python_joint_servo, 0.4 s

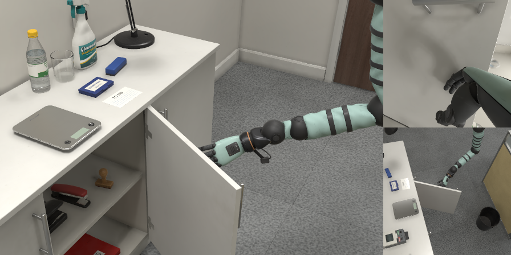R joints 19 -18 97 -7 -15 -71, 414 -130 616, 51 -67 -53, 80 60 0, 49, tips 15 15 124, 23 78 126, 5 79 125, -14 78 122, -35 79 109. Torso joints 160. Base. Camera 781 1118 1575, -21 -81 -54, -97 23 2
arm.servo_j([0.327, -0.308, 1.692, -0.124, -0.254, -1.235])
arm.gripper.move(0.049)
arm.move_thumb(0.015, 0.015, 0.124)
arm.move_index(0.023, 0.078, 0.126)
arm.move_middle(0.005, 0.079, 0.125)
arm.move_ring(-0.014, 0.078, 0.122)
arm.move_little(-0.035, 0.079, 0.109)
torso.move(0.160)
base.move(0.000, 0.000, 0.000)

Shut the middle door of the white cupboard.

arm.servo_j([0.163, -0.139, 1.547, -0.029, -0.268, -1.216])
arm.gripper.move(0.048)
arm.move_index(0.024, 0.078, 0.126)
